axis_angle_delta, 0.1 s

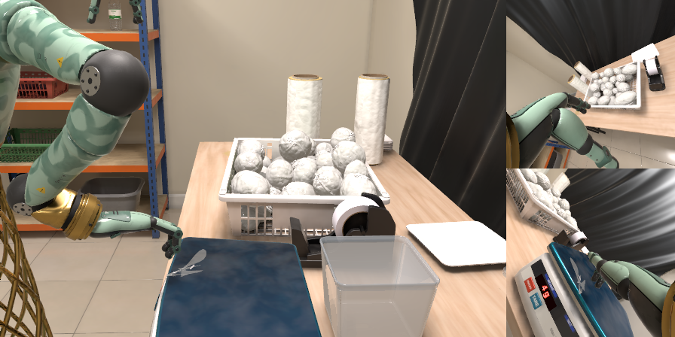R 180 -341 138, 27 -21 -94, 84 -42 34, 0, tips 54 80 67, 19 67 88, 4 68 93. L 327 -56 485, 0 0 -100, -100 0 0, 81, tips 13 10 103, 18 -89 104, 3 -89 105. Camera -182 -879 502, 70 64 -32, 68 -73 1

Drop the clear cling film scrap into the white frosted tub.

right position: 1.9 -0.9 1.0; rotation: 0.62 0.41 -0.67 7.7; index: 0.0 0.0 0.0; middle: 0.0 0.2 0.0
left position: 0.1 -0.1 0.0; rotation: 0.09 -0.92 -0.37 0.1
